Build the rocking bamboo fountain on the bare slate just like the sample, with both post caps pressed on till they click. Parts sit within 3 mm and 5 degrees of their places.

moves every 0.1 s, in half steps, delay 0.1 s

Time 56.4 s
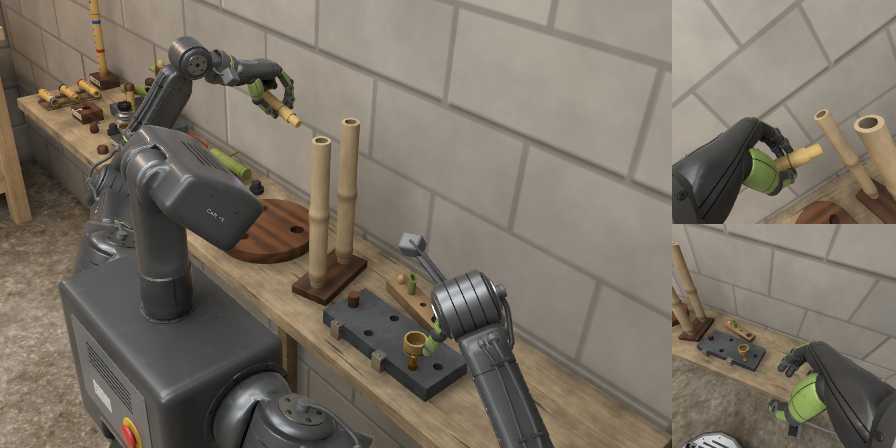C532 R541664436472591532576500565043t515518624i524576625m506575625r490540566l478539559e561669351 L477642587537590524427544448018t515471624i524438625m506437625r490457556l478458551e399672545

L562432439526496527500
L564442435526496527500
L567456433526496527500
L570470432526496527500
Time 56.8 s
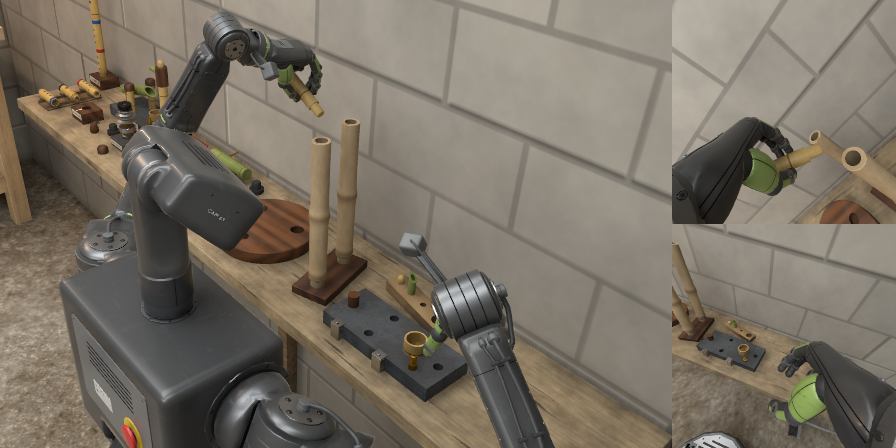C532 R542664436472591532576500565043t515518624i524576625m506575625r490540566l478539559e561669351 L489629575518589541420537453018t515471624i524438625m506437625r490457556l478458551e417659548

L571488431526496527500
L571502431526496527500
L572518429526496527500
L570532430523496528500e556466480
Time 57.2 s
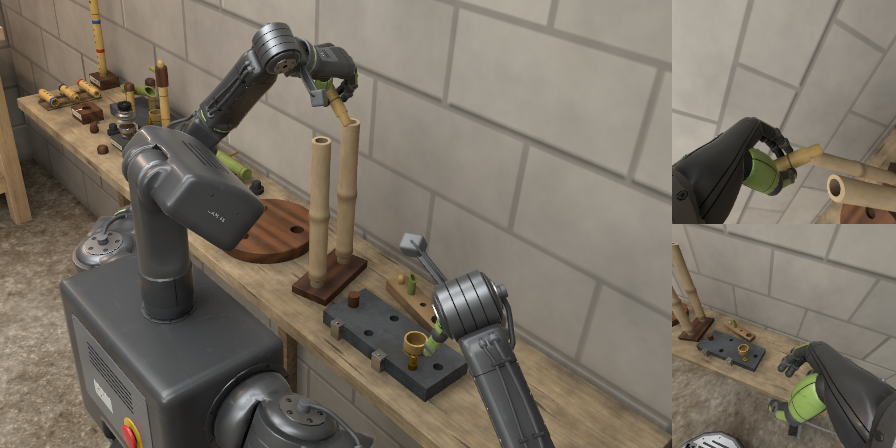C532 R542664436472591532576500565043t515518624i524576625m506575625r490540566l478539559e561669351 L504628561498581558415529457018t515471624i524438625m506437625r490457556l478458551e435650545

L567550433521496527500e540458480
L563562437522496525500e537458477
L560576442521496524500e540464475
L554582448520498521500e542466472
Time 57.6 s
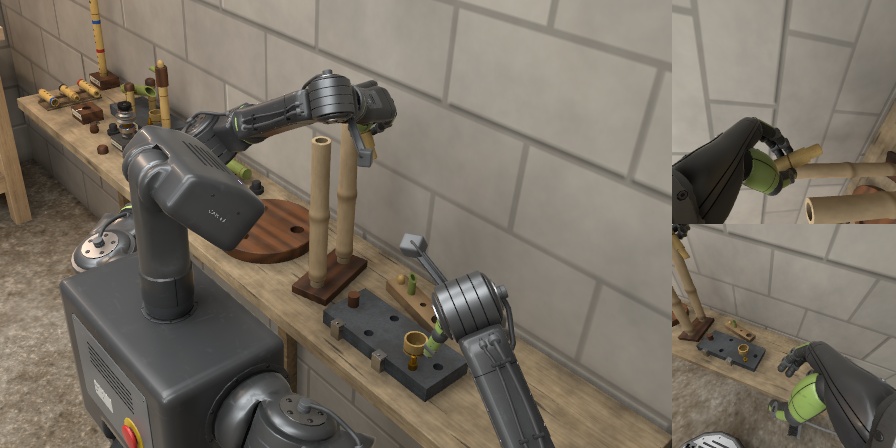C532 R542664435472591532576500565043t515518624i524576625m506575625r490540566l478539559e561669350 L520641546480566572411519458018t515471624i524438625m506437625r490457556l478458551e448640539

L548590454518498520500e546472469
L541594459517498519500e548474466
L535598465515496518500e553480462
L530600469514496515500t503481494m500506498e558494460
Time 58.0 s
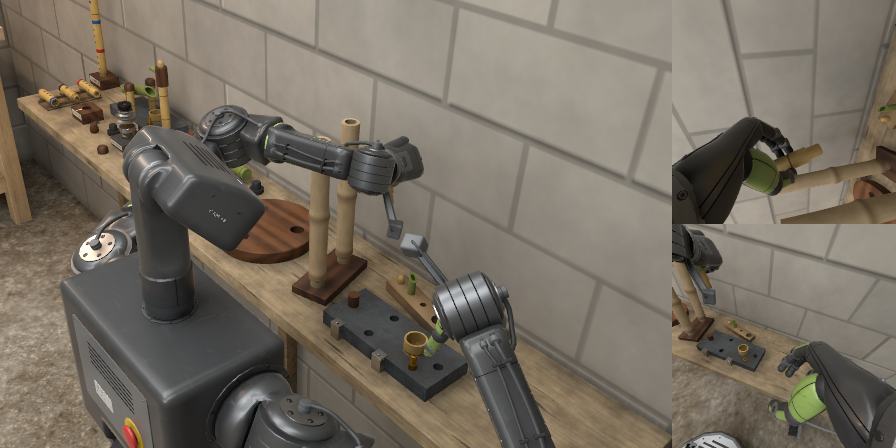C532 R542664435472591532576500565043t515518624i524576625m506575625r490540566l478539559e561669351 L528658538471553579410512459018t515471624i524438625m506437625r490457556l478458551e455636534

L525604473512498514500e559512463
L522604478511498513500e558534469
L518608481511498513500e557550471
L516606481509498512500
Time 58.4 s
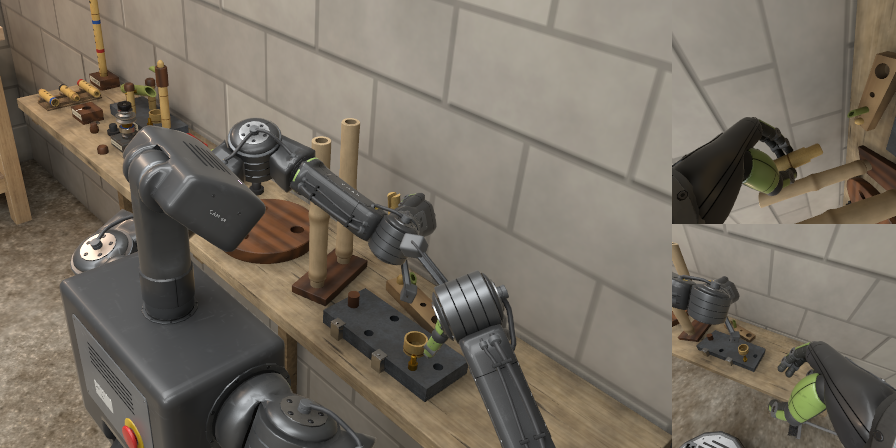C532 R542664435472591532576500565043t515518624i524576625m506575625r490540566l478539559e561669351 L534680533463542583410506457018t515471624i524438625m506437625r490457556l478458551e468638526

L512606484510500511500
L509606489508500510500
L504596493506500506500
L502584497504500505500
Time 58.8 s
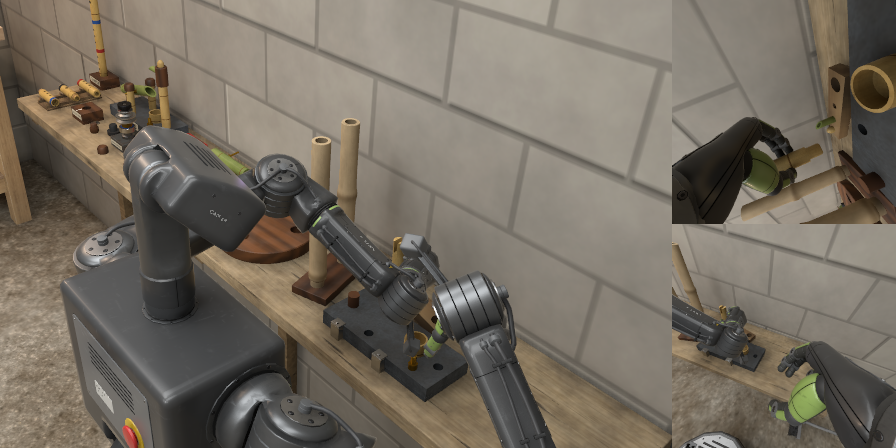C532 R542664435472591532576500565043t515518624i524576625m506575625r490540566l478539559e561669351 L537703530460533585410502457018t515471624i524438625m506437625r490457556l478458551e478652520

L499562497
L498542499
L497520501500500500500
hold
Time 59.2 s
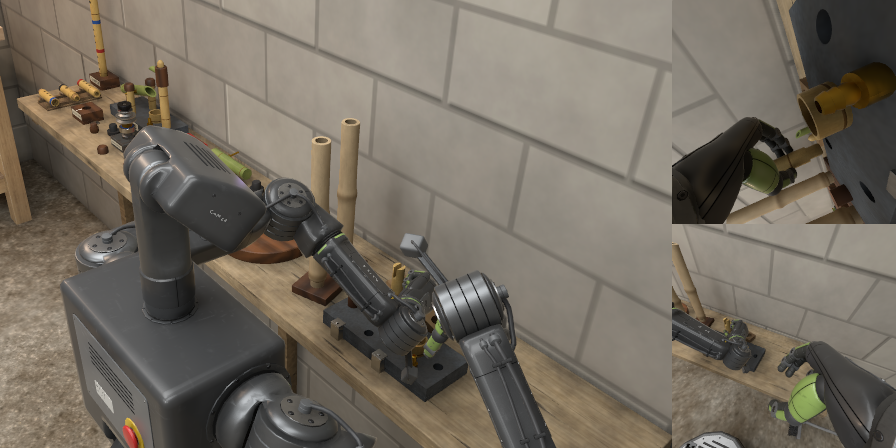C532 R542664435472591532576500565043t515518624i524576625m506575625r490540566l478539559e561669351 L537715530459531586410501457018t515471624i524438625m506437625r490457556l478458551e481662517

hold
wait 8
L496498500
hold
hold
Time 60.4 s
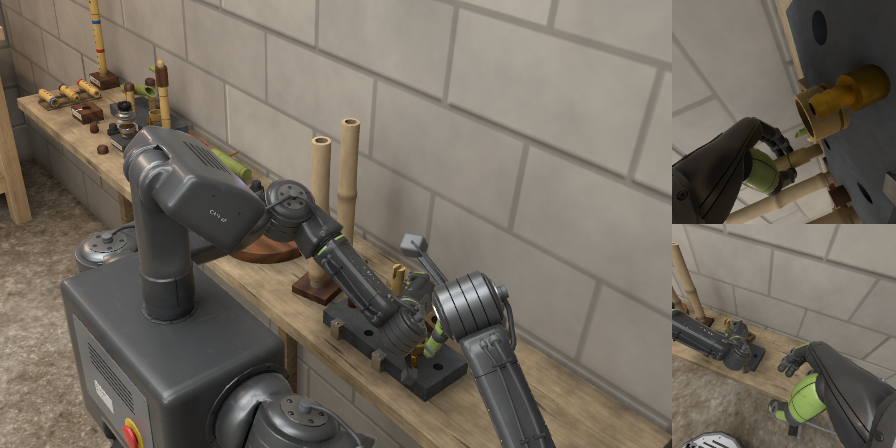C532 R542664435472591532576500565043t515518624i524576625m506575625r490540566l478539559e561669351 L537715530459531586410501457018t515471624i524438625m506437625r490457556l478458551e481663517

hold
L497500501
L498504499498504499500
L497506498498508499500
L497508498498508499500
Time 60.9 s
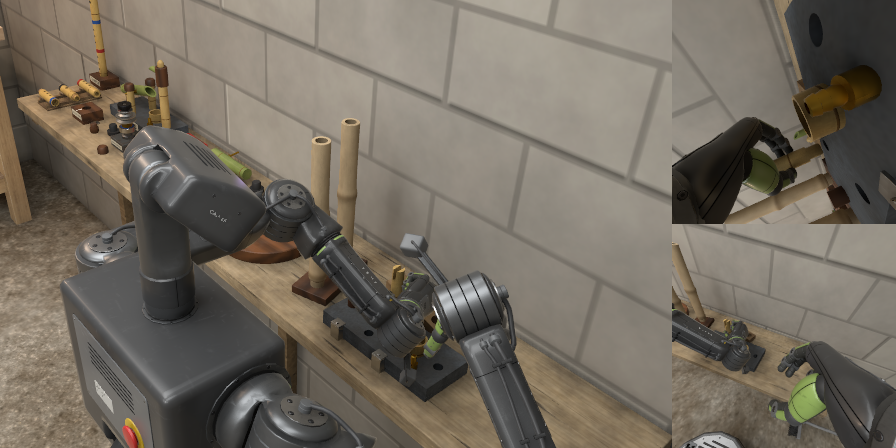C532 R542664435472591532576500565043t515518624i524576625m506575625r490540566l478539559e561669351 L537716530461531587409501458018t515471624i524438625m506437625r490457556l478458551e481663517

L497508498
L497508501
L497508501
L498508499
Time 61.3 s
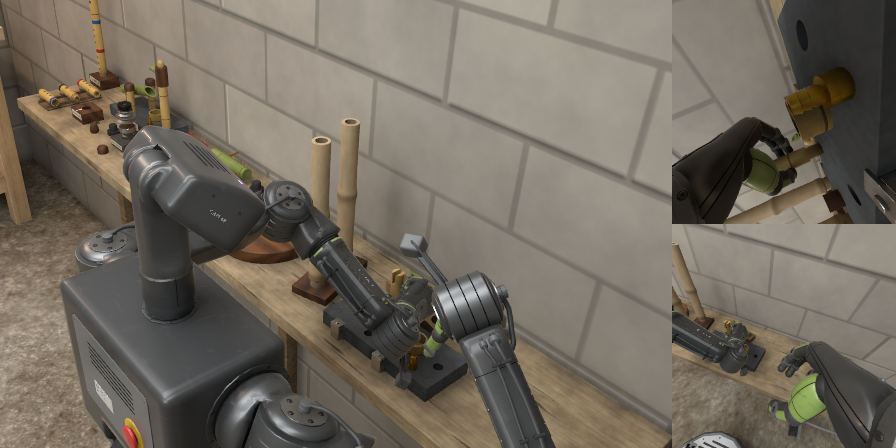C532 R542664435472591532576500565043t515518624i524576625m506575625r490540566l478539559e561669351 L537718530463532587408501461018t515471624i524438625m506437625r490457556l478458551e480664518

L498508499
L497508501
L497510501
L497510501
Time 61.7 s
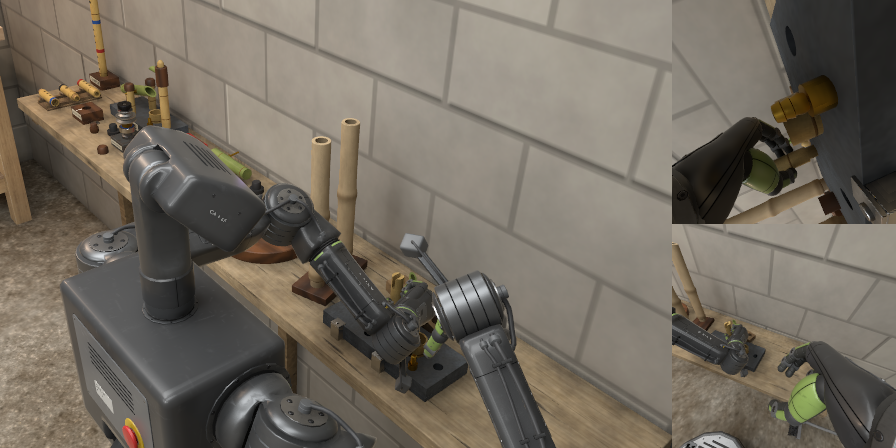C532 R542664435472591532576500565043t515518624i524576625m506575625r490540566l478539559e561669351 L537721529463532587408501461018t515471624i524438625m506437625r490457556l478458551e480665518

L497508501
L497508501
L497508501
L497508501501502498500
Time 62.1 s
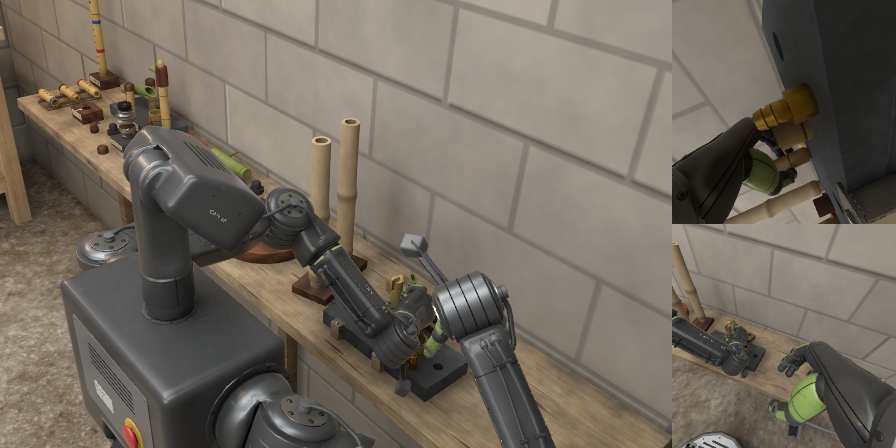C532 R542664435472591532576500565043t515518624i524576625m506575625r490540566l478539559e561669351 L537723529463532587408501461018t515471624i524438625m506437625r490457556l478458551e480667517

L497506501
L496502500500500500500
hold
hold
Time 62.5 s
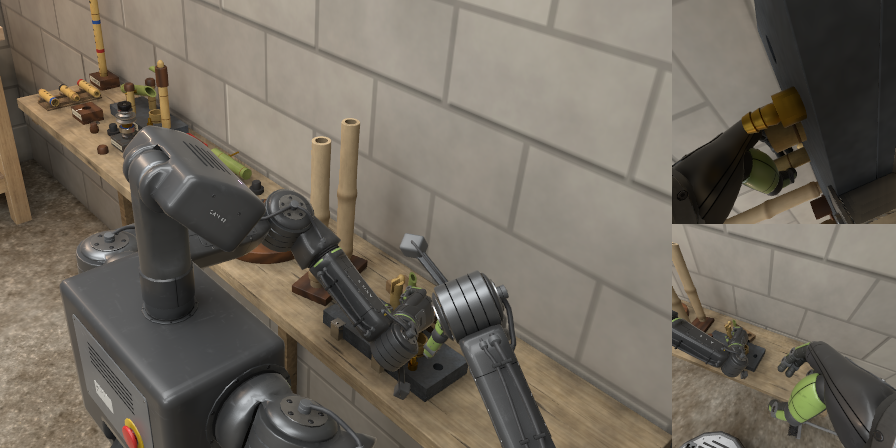C532 R542664435472591532576500565043t515518624i524576625m506575625r490540566l478539559e561669351 L537724529464532588408502461018t515471624i524437625m506437625r490457556l478458551e480668517

Lt504482494i497512496m500507497
Lt502491497i498506498m500504498
Lt500500501i501500500m499500500
L497498501t500502500i501498500m500497500
Lt500504500i501496500m500496500
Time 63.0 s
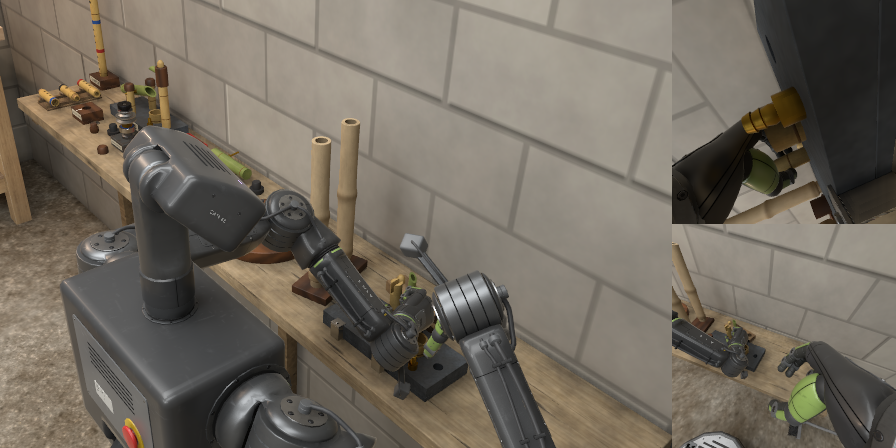C532 R542664435472591532576500565043t515518624i524576625m506575625r490540566l478539559e561669351 L537724529464532588408502461020t515472624i523437625m506437625r490457556l478458551e480668517

L502494492t500509499i500489500m500489500r500501502l500501501
L511490474t500513500i500484500m500486500r500502506l500501504
L519484456i499488500r500501504l500501503e518514473
L523480449i499495500r500501503l501501505e516530472
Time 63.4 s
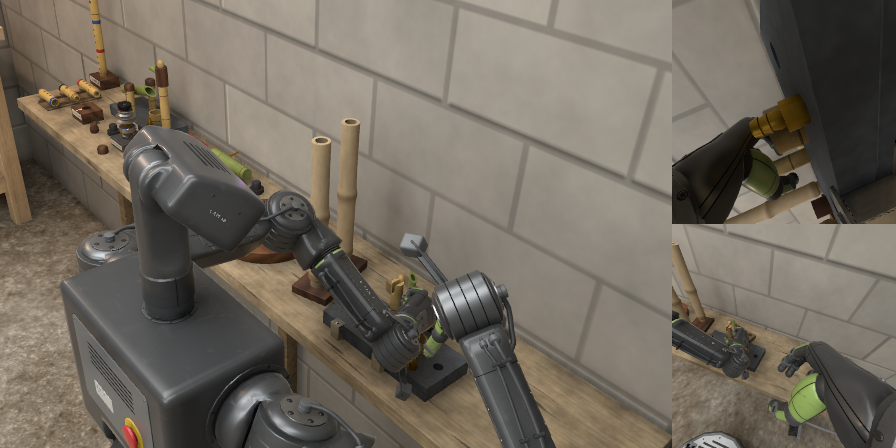C532 R542664436472591532576500565043t515518624i524576625m506575625r490540566l478539559e561669351 L538723527464532588408502461040t515480624i524426626m506426625r490459558l478459553e482668516

L514476453493500496500r500501505l501501504
L498470460482498492500l501501504
L482462468473496486500r500500504l500500502
L466458475468496483500t500499500l500500501
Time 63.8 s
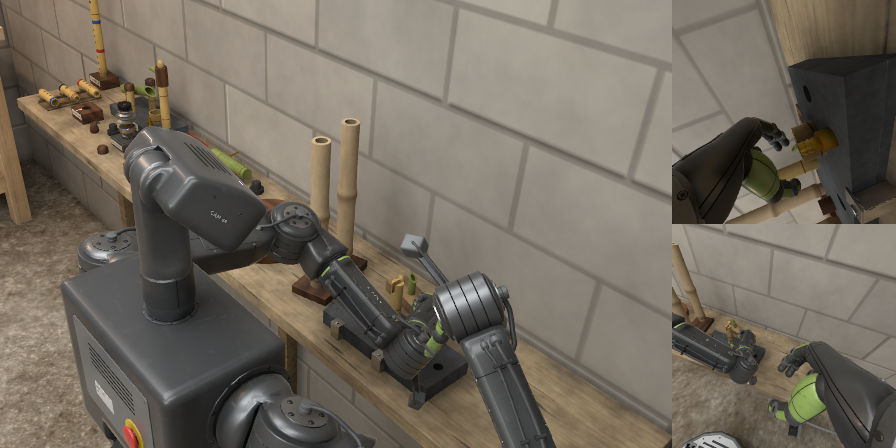C532 R542664435472591532576500565043t515518624i524576625m506575625r490540566l478539559e561669351 L542719517464538585408502461051t515486624i523421626m506421625r490460564l479461558e483671513

L454452480466494482500l500500501e466478545
L448448486466494482500e464460546
R492500509 L444448488466494482500
R486504527501500498500 L441448490466494482500
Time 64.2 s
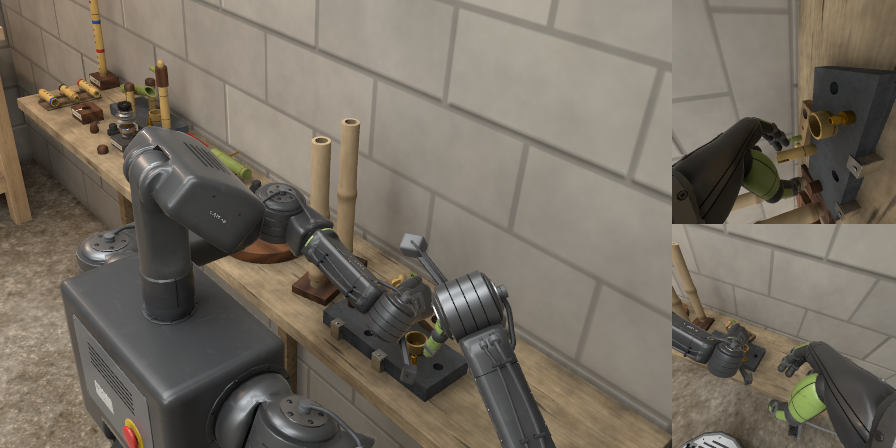C532 R542664436472591532576500565043t515518624i524576625m506575625r490540566l478539559e561669351 L533711512468562572410503457050t515486624i523421626m506421625r490460566l479461560e476665522

R478508550504500498500 L437448493466492482500e448426541
R468512569505500496500 L435446496468492483500e440402539
R461516582 L434444498468492483500e429418537
R458518591504500498500e520492607 L434446498466492482500e417438539
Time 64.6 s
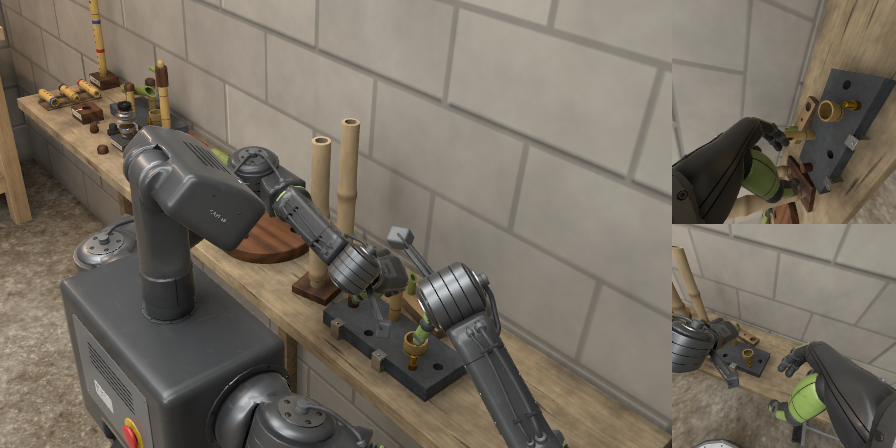C532 R538666445473590534576498565043t515518624i524576625m506575625r490540566l478539559e565670363 L521700509475581553412504453050t515486624i523421626m506421625r490460566l479461560e464652532

R457516596505500496500e513484600 L433446500466492482500e405438535
R456518595505500496500e506490604 L433446500466492482500e398450531
R456516590505500496500 L432444501466492480500e389474530
R461516582 L434446505466492480500e386496528
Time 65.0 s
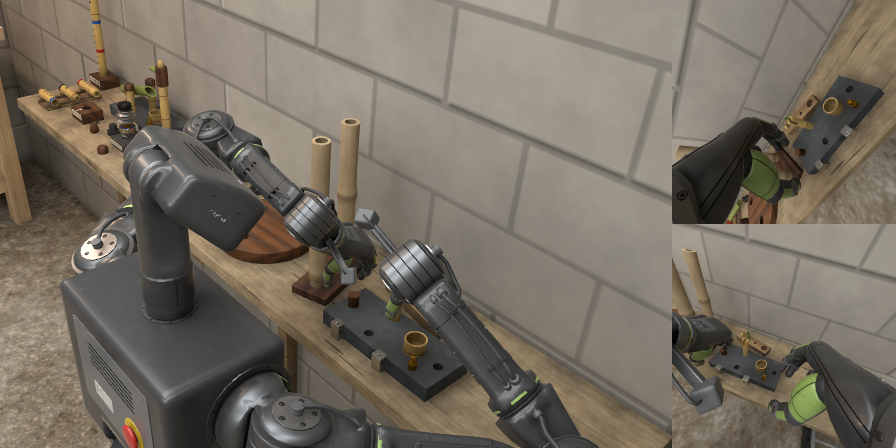C532 R528670468475590536575495566043t515518624i524576625m506575625r490540566l478539559e568668392 L506688508486595527416503447050t515486624i523421626m506421625r490460566l479461560e438639542

R470512566504500498500 L436448506467492481500
R481508544504500498500 L439448506470492480500
R488504523504500498500 L440450507468494479500
R495500509 L442452508468494479500
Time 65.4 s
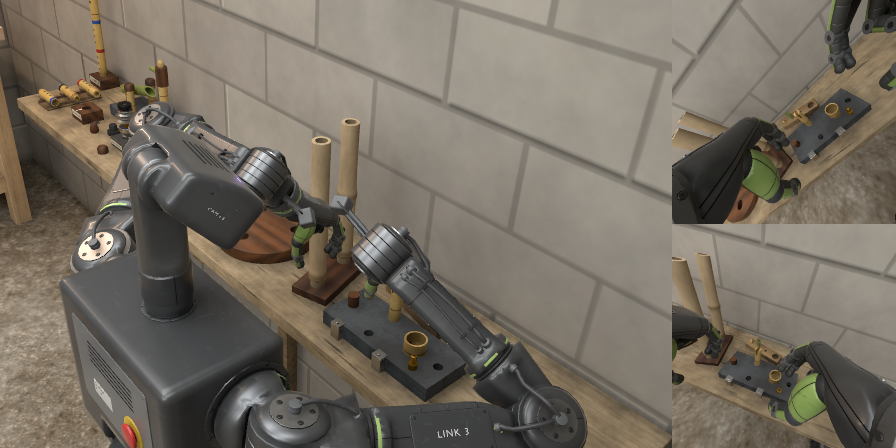C532 R523673480477590537575492566043t515518624i524576625m506575625r490540566l478539559e567669402 L494679509499600506419503442050t515486624i523421626m506421625r490460566l479461560e420640545

L444454509468494479500
L448456509470492480500
L454462510473494479500
L463468511474494480500
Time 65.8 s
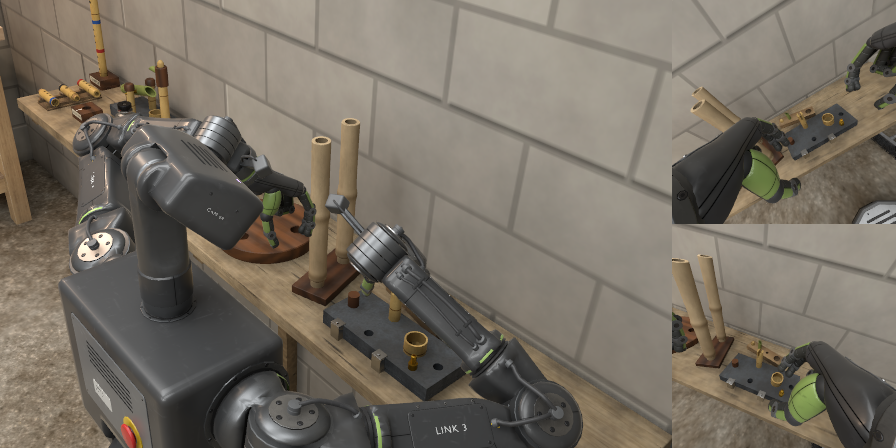C532 R523673482477590538575491566043t515518624i524576625m506575625r490540566l478539559e566669403 L482668510517597481422501437050t515486624i523421626m506421625r490460566l479461560e390649542

L472476509479496485500
L480482507486498489500
L489488503492498493500
hold
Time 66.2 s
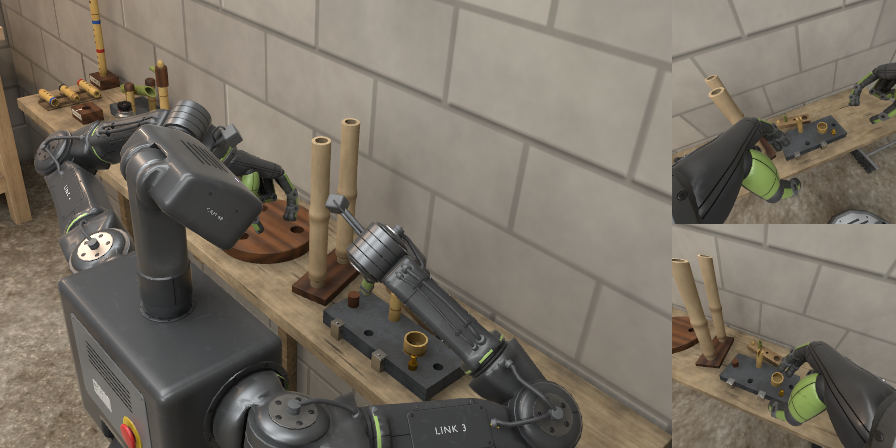C532 R523673482477590538575491565043t515518624i524576625m506575625r490540566l478539559e566669403 L477664512527591469424500435050t515486624i523421626m506421625r490460566l479461560e380653538

hold
hold
hold
hold
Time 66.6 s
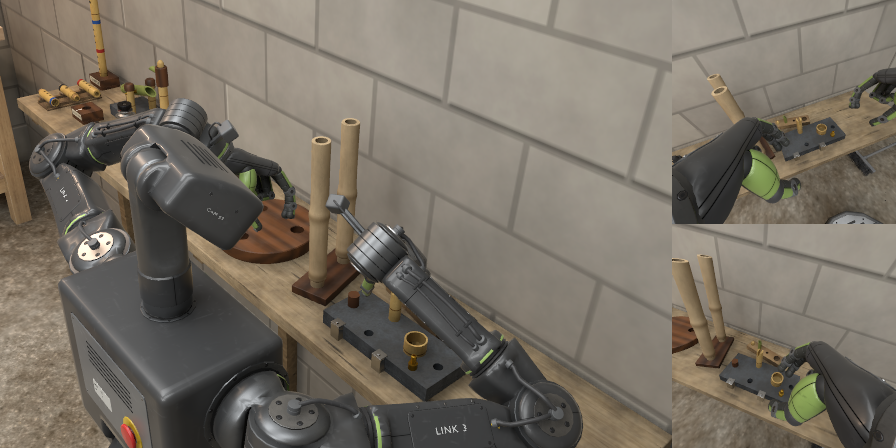C532 R523673482477590538575491565043t515518624i524576625m506575625r490540566l478539559e566669403 L476664512528591468424500435050t515486624i523421626m506421625r490460566l479461560e379654537

L503498495
hold
hold
hold
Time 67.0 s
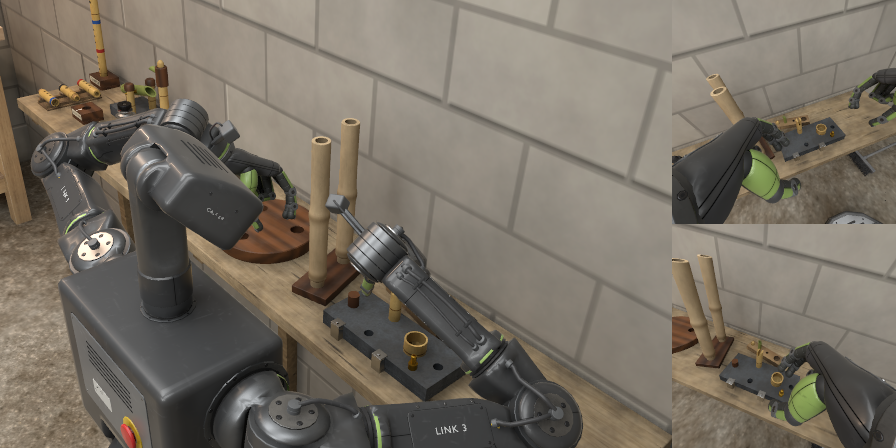C532 R523673482477590538575491565043t515518624i524576625m506575625r490540566l478539559e566669403 L477664512528591468424500435050t515486624i523421626m506421625r490460566l479461560e380653538

B500501500
B500504500
B500510500
B500516500
B500521500
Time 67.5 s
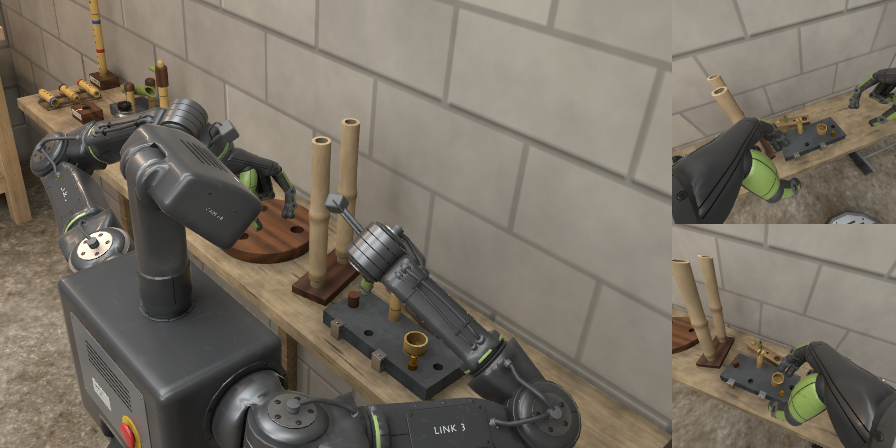C532 R522673483477590538575491565043t515518624i524576625m506575625r490540566l478539559e565669405 L476664513528591468424500435050t515486624i523421626m506421625r490460566l479461560e379653539

R495498501 B500526499
B500532499
B500537499
B500541500
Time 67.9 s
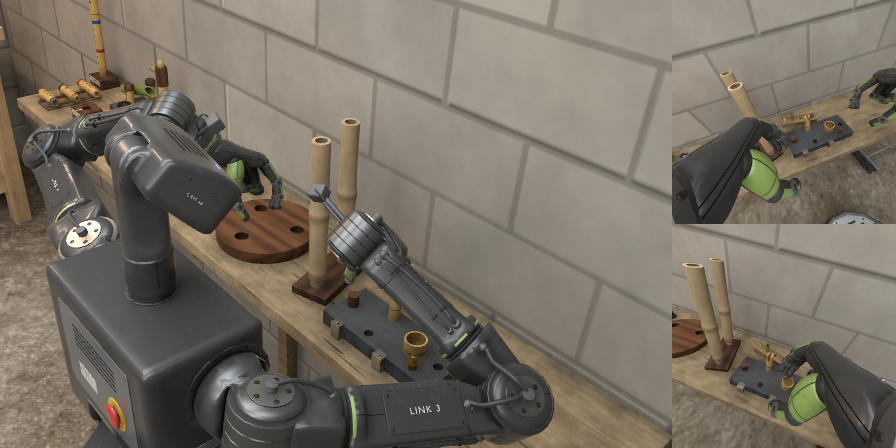C532 R515673491477590538575491565043t515518624i524576625m506575625r490540566l478539559e558669413 L469664521528591468424500435050t515486624i523421626m506421625r490460566l479461560e372653547

B500545500
B500549500
B500553499
B500556499
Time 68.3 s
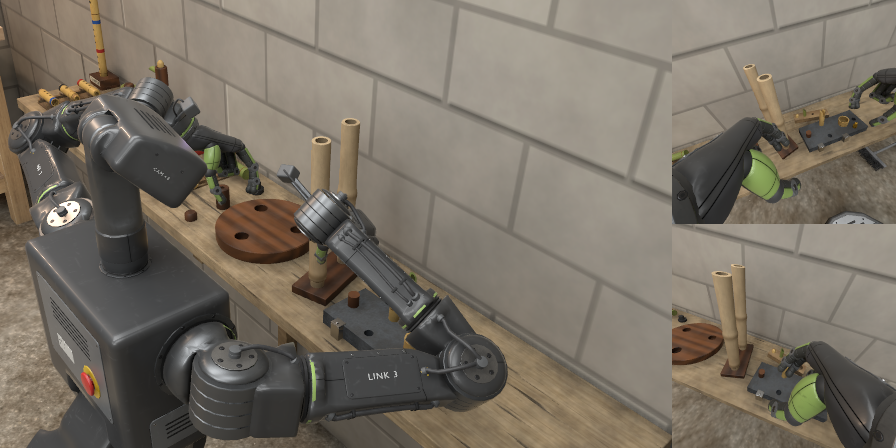C532 R502673505477590538575491565043t515518624i524576625m506575625r490540566l478539559e546669427 L456664536528591468424500435050t515486624i523421626m506421625r490460566l479461560e360653562

B500559499
B500562499
B500563499
B500565499
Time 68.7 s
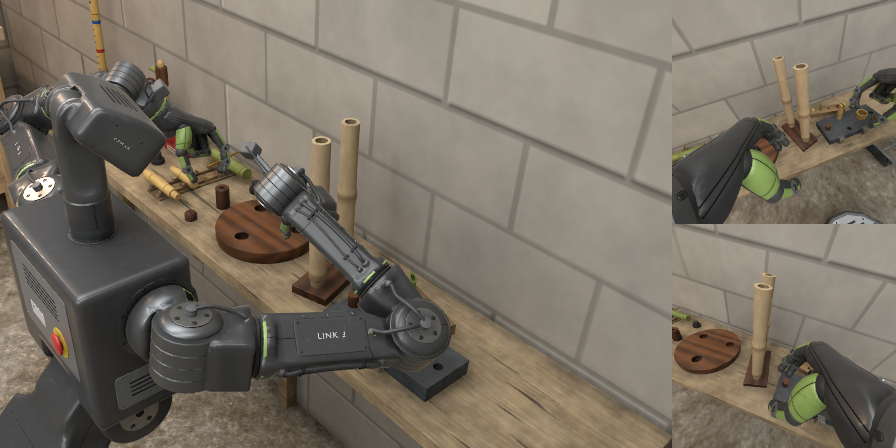C532 R486673524478590538575491565043t515518624i524576625m506575625r490540566l478539559e529669446 L440664555528591468424500435050t515486624i523421626m506421625r490460566l479461560e344653581

B500567499
B500567499
B500567499
B500567499
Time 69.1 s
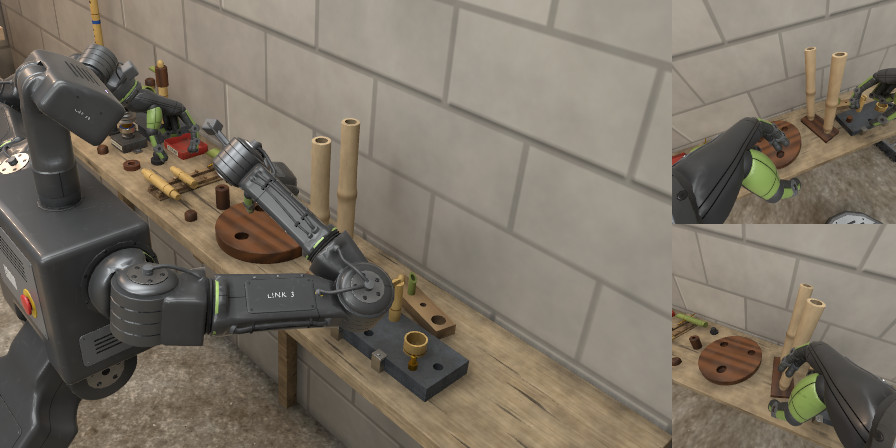C532 R467673546478590538576491565043t515518624i524576625m506575625r490540566l478539559e511669467 L422664577528591468424500435050t515486624i523421626m506421625r490460566l479461560e325653603

B500566499
B499565499
B499563499
L500498496 B500561500
